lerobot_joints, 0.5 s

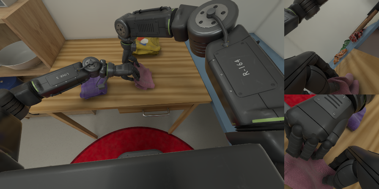R joints 103 2 -119 60 117 -73 -39, 562 -17 852, 0 -59 -81, 1 81 -59, 5, tips 13 25 106, 18 44 106, 3 43 106, -11 39 102, -24 40 92. L joints 66 42 -81 100 -44 34 103, 477 -16 852, 7 -59 -81, 7 81 -58, 6, tips 10 -25 104, 18 -43 106, 3 -44 108, -11 -41 104, -24 -40 92. Torso joints 604. Base. Head -6 57. Camera 124 -6 1264, 53 -5 -84, -10 -100 0
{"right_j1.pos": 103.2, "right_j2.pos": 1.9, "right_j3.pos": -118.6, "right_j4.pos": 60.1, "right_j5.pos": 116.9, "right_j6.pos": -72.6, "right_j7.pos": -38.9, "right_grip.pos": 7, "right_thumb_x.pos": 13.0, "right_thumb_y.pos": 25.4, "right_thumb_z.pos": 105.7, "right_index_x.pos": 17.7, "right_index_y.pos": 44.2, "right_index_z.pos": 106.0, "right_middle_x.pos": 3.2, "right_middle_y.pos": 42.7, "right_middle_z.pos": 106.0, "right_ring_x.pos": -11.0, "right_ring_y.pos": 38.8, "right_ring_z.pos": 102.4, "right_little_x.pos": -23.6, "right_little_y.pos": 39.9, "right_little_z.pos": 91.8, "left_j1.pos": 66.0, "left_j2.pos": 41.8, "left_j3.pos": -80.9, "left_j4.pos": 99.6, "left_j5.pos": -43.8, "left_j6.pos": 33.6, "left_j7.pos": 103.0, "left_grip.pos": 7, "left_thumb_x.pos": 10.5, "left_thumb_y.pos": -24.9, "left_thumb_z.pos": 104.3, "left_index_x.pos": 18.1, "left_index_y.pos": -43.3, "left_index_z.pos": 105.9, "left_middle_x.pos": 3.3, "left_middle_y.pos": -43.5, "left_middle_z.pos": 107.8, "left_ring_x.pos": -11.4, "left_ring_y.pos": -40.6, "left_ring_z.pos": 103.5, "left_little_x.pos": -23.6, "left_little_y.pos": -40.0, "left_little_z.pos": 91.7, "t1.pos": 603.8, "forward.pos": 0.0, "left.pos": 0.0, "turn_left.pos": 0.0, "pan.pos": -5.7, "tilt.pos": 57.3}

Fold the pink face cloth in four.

{"right_j1.pos": 101.0, "right_j2.pos": -2.4, "right_j3.pos": -119.0, "right_j4.pos": 55.8, "right_j5.pos": 117.4, "right_j6.pos": -71.5, "right_j7.pos": -38.5, "right_grip.pos": 0, "right_thumb_x.pos": 15.8, "right_thumb_y.pos": 55.3, "right_thumb_z.pos": 93.2, "right_index_x.pos": 16.1, "right_index_y.pos": 28.3, "right_index_z.pos": 99.0, "right_middle_x.pos": 4.0, "right_middle_y.pos": 34.4, "right_middle_z.pos": 102.0, "right_ring_x.pos": -10.9, "right_ring_y.pos": 38.3, "right_ring_z.pos": 102.2, "right_little_x.pos": -23.3, "right_little_y.pos": 40.6, "right_little_z.pos": 91.8, "left_j1.pos": 63.4, "left_j2.pos": 45.0, "left_j3.pos": -79.5, "left_j4.pos": 99.4, "left_j5.pos": -42.5, "left_j6.pos": 36.4, "left_j7.pos": 99.2, "left_grip.pos": 0, "left_thumb_x.pos": 15.1, "left_thumb_y.pos": -51.5, "left_thumb_z.pos": 93.9, "left_index_x.pos": 15.3, "left_index_y.pos": -26.2, "left_index_z.pos": 97.9, "left_middle_x.pos": 4.2, "left_middle_y.pos": -31.4, "left_middle_z.pos": 100.9, "left_ring_x.pos": -10.6, "left_ring_y.pos": -38.1, "left_ring_z.pos": 102.4, "left_little_x.pos": -23.5, "left_little_y.pos": -40.7, "left_little_z.pos": 91.7, "t1.pos": 603.3, "forward.pos": 0.0, "left.pos": 0.1, "turn_left.pos": 0.0, "pan.pos": -5.7, "tilt.pos": 57.2}
